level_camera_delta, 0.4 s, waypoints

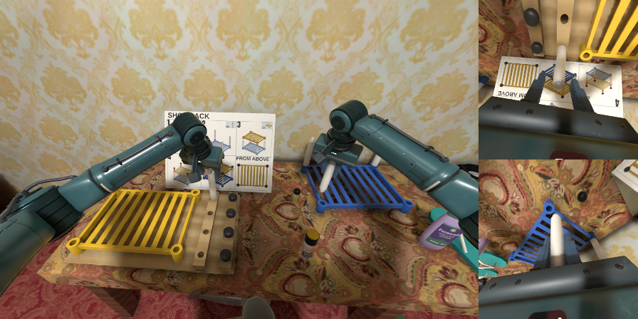R 281 393 459, 15 97 21, -78 -1 62, 22. L -94 405 469, 9 93 36, -97 0 24, 46. Base. Camera 563, 0 60 80, 100 0 0

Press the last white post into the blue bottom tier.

R500500500500500500479 L502560517500500500500 B500500500
